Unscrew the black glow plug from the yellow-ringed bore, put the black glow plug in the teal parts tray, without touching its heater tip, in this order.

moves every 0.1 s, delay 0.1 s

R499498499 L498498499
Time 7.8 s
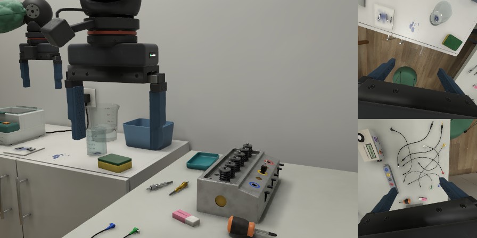C512 R478533365500600500407500536110e457437246 L396532515500600500593500464110e273494489

R503499503500501500500
R509500510500502500500 L499498499
R516501518500506500500
R523502524501512501489
R529502531501522502500
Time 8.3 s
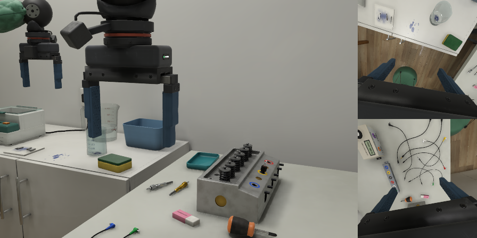C512 R484533371499600500409500542101e461439250 L396531515500600500593500464110e273494489

R533502536501533503484e528509543
R536503539500540504500e530515545
R536502539500541504500e538541536
R533502535500539504483e542563527
R529502528500534503500e536562524
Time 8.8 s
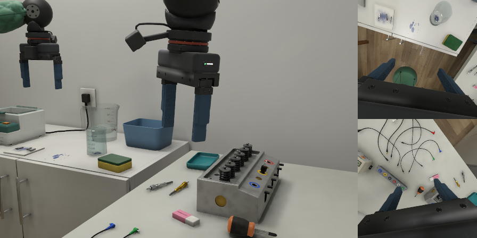C512 R503535391493600502454495589073e475448268 L396532515500600500593500464110e273494489

R524501523500528502500e526547524
R522499522499526502483e517521530
R521500523499527503500e507489539
R521501524499527503500e501473544
R522500524498526503484
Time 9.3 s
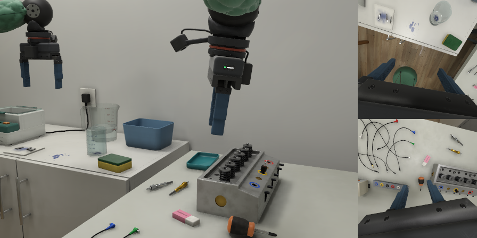C512 R517537404488599505507496600049e486463279 L396531515500600500593500464110e273494489

R526501526498529504500
R529503528497532505500
R531505531497535505488
R533506534496538505500
R533507536495539506500
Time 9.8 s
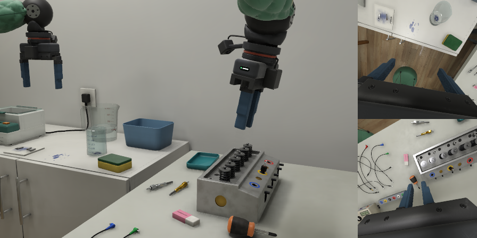C512 R533540420482598507562505578021e486454303 L396532515500600500593500464110e273494489

R532509537494539506500
R531513537494539506500
R528519535495534505500
R524524532496526504500
R515526523498516502500e502537551
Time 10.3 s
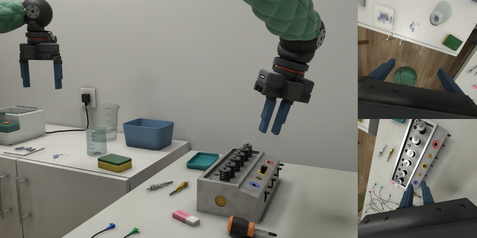C512 R551549440476597510595521521021e486457335 L396532515500600500593500464110e273494489

R506524514499507500500e503534533
R500517506500502499500
R497509503
R496503500
R497500500
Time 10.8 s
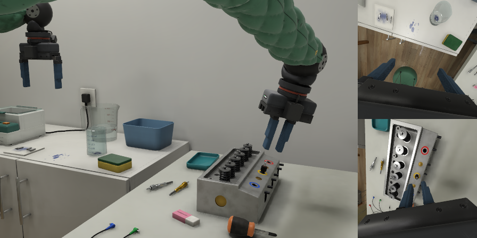C512 R554560446476597511597523510021e487467346 L396531515500600500593500464110e272493489

hold
hold
L499499499
hold
hold
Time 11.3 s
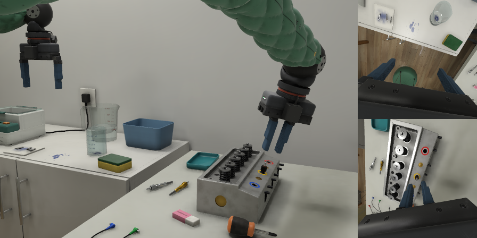C512 R554560446476597511597523511021e487467347 L396532515500600500593500464110e272493489

hold
R498497499
R497495498
hold
hold
hold
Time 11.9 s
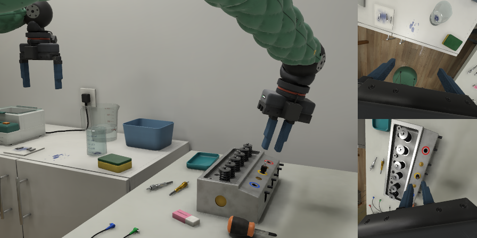C512 R553559446476597511597522511021e487466346 L396532515500600500593500464110e272494489

R498498499
R496504501
R495510503
R495514503
R494515502
R494514501
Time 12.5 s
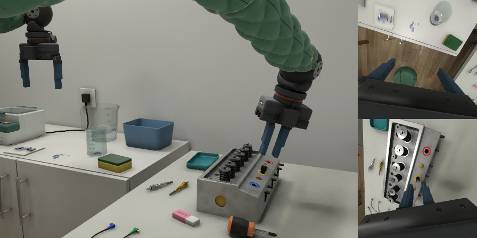C512 R552564447476597511597523511021e487468347 L396532515500600500593500464110e272494489

R495511500
R495508500
R496506500
R497504500
R497501500
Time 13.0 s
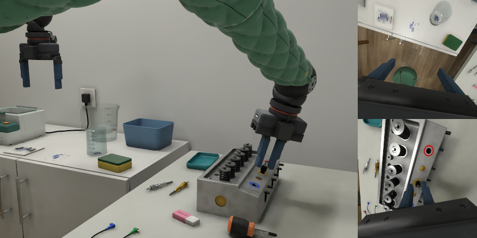C512 R550571448476597511597522511021e487471348 L396532515500600500593500464110e272493489

R498499499
hold
hold
hold
R498497499500500500479
hold
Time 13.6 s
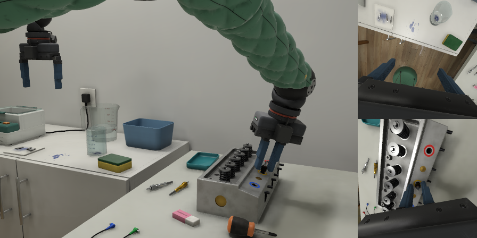C512 R550572448476597511597523511021e488471349 L396532515500600500593500464110e272494489

hold
hold
R497497499501494499500
R497497499504484498500
R497497499507472497500
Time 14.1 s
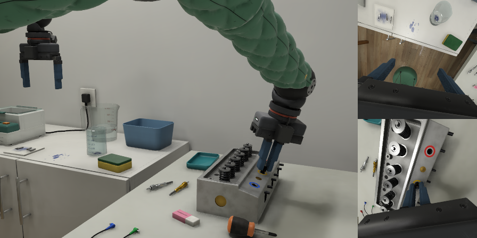C512 R550572448477597510596521517011e488471349 L396532515500600500593500464110e272494489

R497497499510459496500
R497497499512452495500
R497497499512449495500
R497497499512448495500
R497497499513448495500e502519511
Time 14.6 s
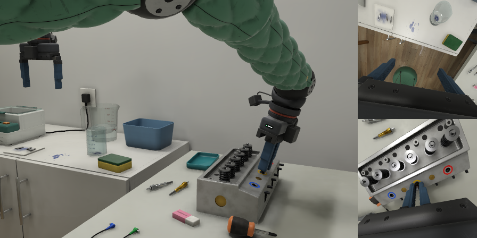C512 R550572448477597510554504584011e490476344 L396532515500600500593500464110e272494489

R497497499513448495500
R497497499512448495500e500517513
R497497499512448495500e499514515
R497497499512449495500e497509516
R497497499513448495500e497508516
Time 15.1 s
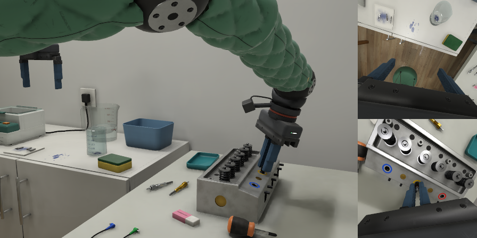C512 R550572448477597511461481590011e491480342 L396532515500600500593500464110e272494489

R497497498512449495500e498509517
R497497498512449495500e498510516
R497497498512449495500e498510516
R497497498512448494500e498509517
R497497498512448494500e498509517
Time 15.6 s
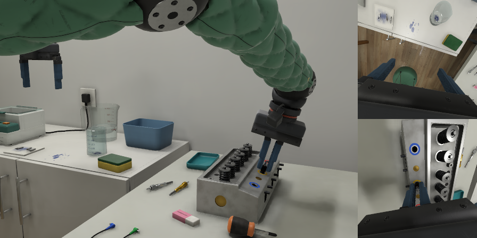C512 R550572449477597511404475514011e491480342 L396532515500600500593500464110e272494489

R497497498512450495500e498510517
R497496498512448495500e498510517
R497496498512449494500e498508516
R498496498512449494500e498509516
R498496498512448494500e498510516
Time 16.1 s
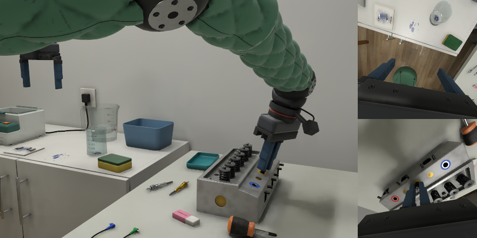C512 R550572448477597511433493426011e491480342 L396532515500600500593500464110e272493489

R498495498512449494500e498509515
R498495498512449494500e498508517
R498495498512450495500e497508517
R498495498511455495500e498508517
R498494498508465496500e498509516
